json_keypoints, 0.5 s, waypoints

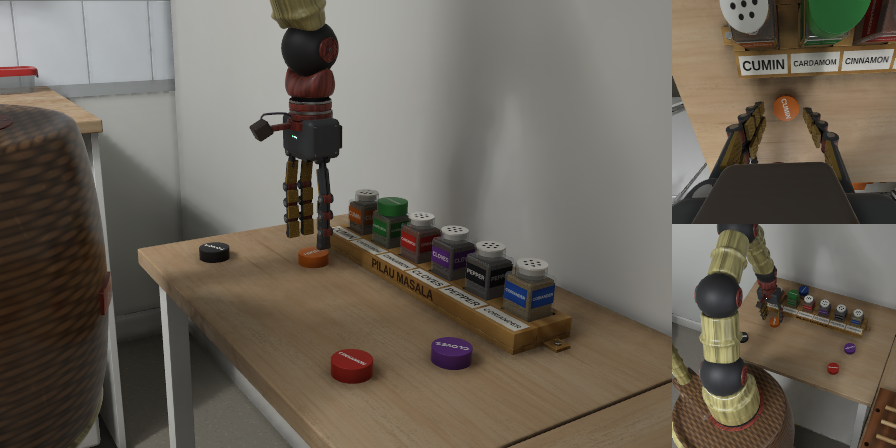R 466 318 53, 1 1 -100, 37 -93 0, 62. Base. Camera 325 -761 416, 16 94 -31, 99 -16 1
{"arm": {"points": [465.1, 317.5, 173.3, 451.0, 356.5, 53.4, 481.2, 280.1, 53.2]}, "base": [0.0, 0.0, 0.000]}

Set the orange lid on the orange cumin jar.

{"arm": {"points": [466.9, 313.6, 148.7, 456.0, 343.6, 28.8, 479.2, 284.9, 28.6]}, "base": [0.1, 0.1, 0.000]}
